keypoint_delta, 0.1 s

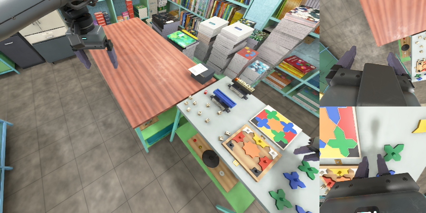R 649 565 96, 0 100 0, 69 0 -72, 28. L -221 290 372, 0 100 0, 100 0 2, 94. Base. Camera 1418, 0 85 53, 100 0 0

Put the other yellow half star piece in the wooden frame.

R546500476500500500500500500 L500500500 B500500500
